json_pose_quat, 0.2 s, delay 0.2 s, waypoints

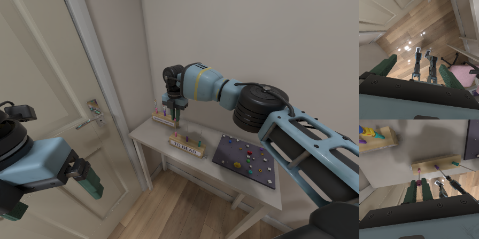R 665 -125 987, 0 0 -100, -68 -74 -1, 14. L 329 160 1097, 0 0 -100, 0 -100 0, 110. Base. Camera 195 -22 1335, 78 -20 -60, -25 -97 0
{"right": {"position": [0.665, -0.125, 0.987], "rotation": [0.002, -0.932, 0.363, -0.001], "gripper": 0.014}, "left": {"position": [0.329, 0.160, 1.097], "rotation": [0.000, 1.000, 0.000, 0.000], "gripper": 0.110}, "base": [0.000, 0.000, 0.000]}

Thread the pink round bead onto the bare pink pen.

{"right": {"position": [0.665, -0.125, 0.977], "rotation": [0.003, -0.930, 0.367, 0.000], "gripper": 0.010}}
